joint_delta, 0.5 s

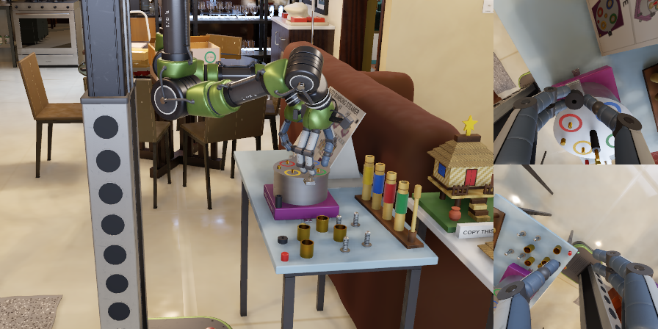R joints 37 -8 121 41 -103 111, 382 -363 1062, 0 0 -100, -71 -71 0, 50, tips 0 -34 145, 12 33 147, -12 33 147. L joints -2 -13 103 16 -55 153, 434 182 925, -4 1 -100, 91 -41 -4, 18, tips 0 18 145, 12 -16 146, -12 -18 146. Torso joints 821. Base. Camera 103 -1559 1501, 9 94 -34, 100 -9 1

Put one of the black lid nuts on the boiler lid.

R499500500499500500501t500500500i500500500m500500500 L497498489495517499485t500491497i500508497m500507498 B500500500
